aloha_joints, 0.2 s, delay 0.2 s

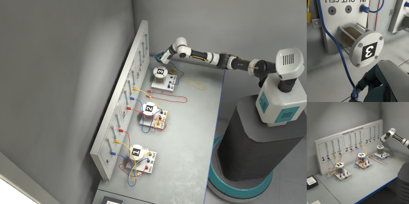R joints 31 47 84 45 -68 -111, 584 -584 190, 66 -62 -42, 28 73 -62, 2, tips 16 34 124, 16 57 125, 7 45 63, -10 43 56, -22 42 51. Torso joints 312. Base. Camera 784 758 1762, -6 -53 -85, -99 14 -1
[0.534, 0.823, 1.463, 0.792, -1.194, -1.938, 0.02, 0.016, 0.034, 0.124, 0.016, 0.057, 0.125, 0.007, 0.045, 0.063, -0.010, 0.043, 0.056, -0.022, 0.042, 0.051, 0.312, 0.000, 0.000, 0.000]

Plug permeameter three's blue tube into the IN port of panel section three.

[0.731, 0.724, 1.189, 0.696, -1.151, -2.112, 0.00, 0.019, 0.061, 0.113, 0.021, 0.031, 0.113, 0.007, 0.045, 0.063, -0.010, 0.043, 0.055, -0.022, 0.042, 0.051, 0.312, 0.000, 0.000, 0.000]
